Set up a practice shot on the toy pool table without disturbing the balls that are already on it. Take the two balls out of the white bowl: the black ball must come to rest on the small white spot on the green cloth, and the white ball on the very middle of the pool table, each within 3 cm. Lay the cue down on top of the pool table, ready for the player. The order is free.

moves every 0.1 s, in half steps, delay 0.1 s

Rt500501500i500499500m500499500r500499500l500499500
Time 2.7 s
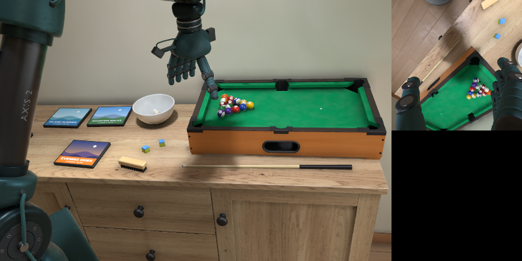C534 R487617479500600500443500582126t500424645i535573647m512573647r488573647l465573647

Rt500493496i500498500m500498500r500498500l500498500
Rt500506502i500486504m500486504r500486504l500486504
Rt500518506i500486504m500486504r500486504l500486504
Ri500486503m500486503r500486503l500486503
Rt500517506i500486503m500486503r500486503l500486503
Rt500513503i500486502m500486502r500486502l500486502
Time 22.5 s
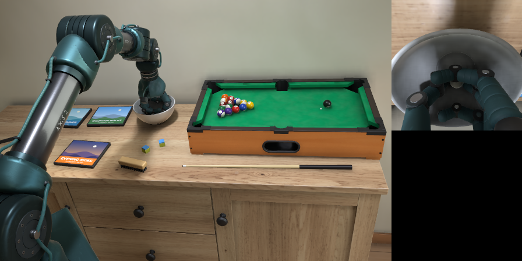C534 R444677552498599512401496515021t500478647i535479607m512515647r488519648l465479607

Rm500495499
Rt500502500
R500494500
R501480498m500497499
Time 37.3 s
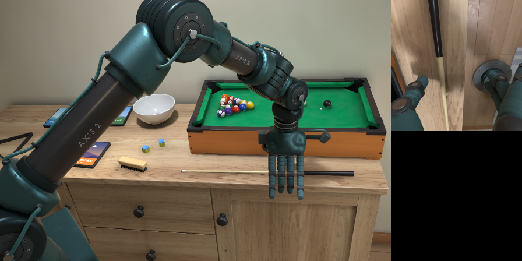C534 R540677453499600498484497401101t500440645i535600631m512559647r488558647l465600631

hold
hold
hold
R501500503507500499500t500503500i500502498m500497500r500498500l500502498
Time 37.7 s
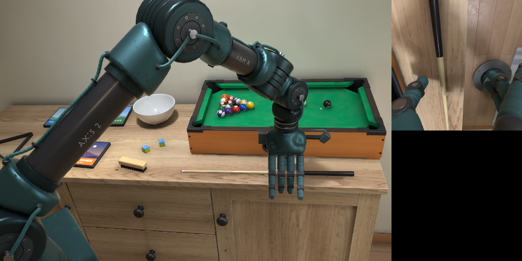C534 R540677453499600498484497401101t500440645i535600631m512559647r488558647l465600631

R503500504515502496500t500507500m500494500r500494500
R503500504520502496500t500510500m500491500r500491500
R500498504520502496500t500510500i500503497m500489500r500489500l500503497
R499500506520500496500t500508500m500489498r500489497
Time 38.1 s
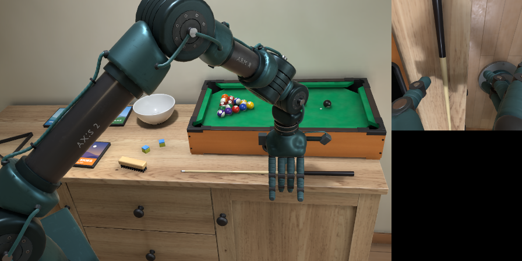C534 R540677454501600507483507402088t500446645i535599632m512552647r488551647l465599632

R501500507517502497500t500506500m500489493r500489492
R501502507512502499500t500506499m500489489r500489489
R503502508t500507495m500489486r500490487
R501506507t500509492m500490490r500490491
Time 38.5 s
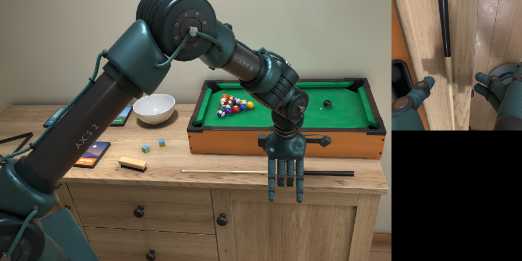C534 R541677456503599517482517403066t500452644i535599632m512536638r488536638l465599632

R500508509t500509490m500490495r500490495
R501510507t500509488m500490499r500490499
R503512508t500510490m500495500r500495500
R502512505t500509493m500495500r500495500
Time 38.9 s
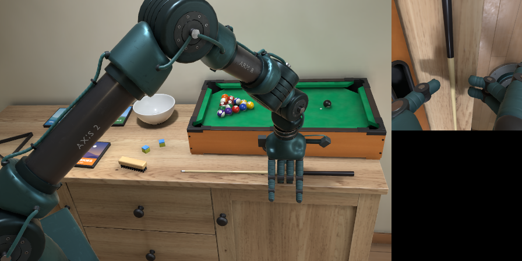C534 R541679457503599517482517403042t500464633i535599632m512524631r488524631l465599632

R502512505t500507497m500496500r500496500
R500512504t500506500m500496500
R500514504t500506501
R499516502t500502501m500499500
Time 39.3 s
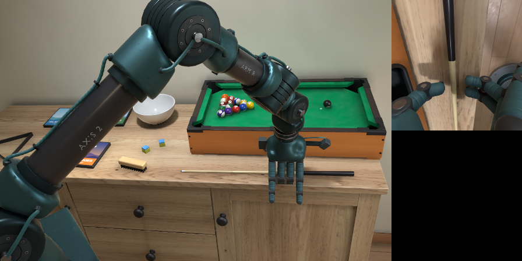C534 R541681458503599517482517403030t500472628i535599632m512520631r488520631l465599632

R500516500t500504499i500502498m500498499r500497499l500502498
R500512500t500501500i500504497m500499500r500499500l500504497
Rt500504500m500500501
Rt500503499i500503497m500498500r500499500l500503497
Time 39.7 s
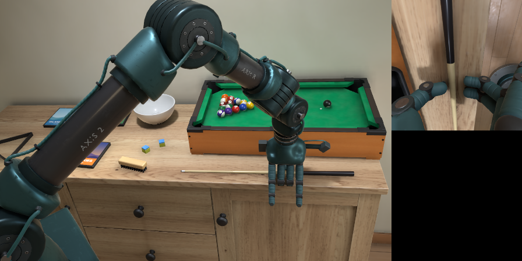C534 R541683458503599517482517403025t500475628i535600631m512518630r488518630l465600632

Rt500506498i500497502m500496499r500496499l500497502
Rt500502500i500501499m500501501r500501501l500501499
Rt500503500m500499501r500499501
Rt500504501m500497502r500497502
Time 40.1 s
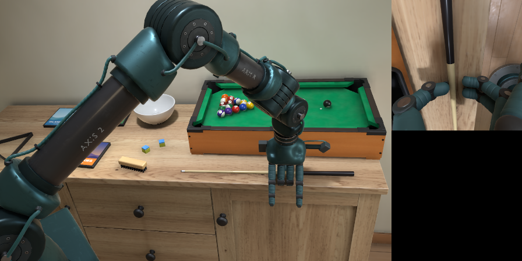C534 R541684458503599516482517403019t500479628i535601631m512516629r488516629l465601631

Rt500505500
Rt500505500m500496501r500496501
Rt500499500m500496500r500496500
Rm500495500r500495500
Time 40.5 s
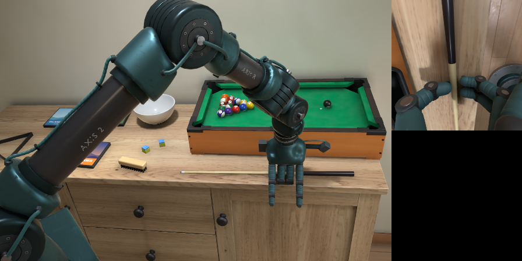C534 R541684458503599517482517403012t500482628i535602629m512512630r488512630l465602629

hold
Rm500496501r500496501
Rm500496501r500496501
Rt500502499m500501500r500501500
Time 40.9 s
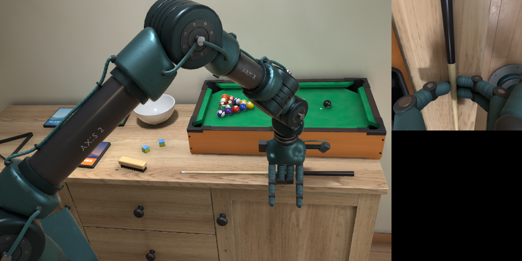C534 R541684458503599517482517403009t500480628i535602629m512507630r488507630l465602629

Rt500505499i500497502m500499499r500500499l500497502
Ri500494505r500500499l500494505
Ri500494505r500499500l500494505
Ri500495504l500495504
